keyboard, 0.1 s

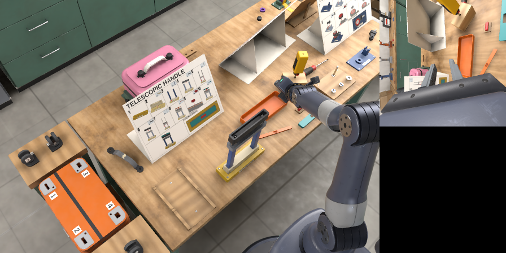R 352 1087 894, -11 66 74, 73 56 -39, 34. Base. Camera 2189, 0 84 55, 100 0 0

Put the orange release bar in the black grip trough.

> d7 f18 w3 k5 e3 j1
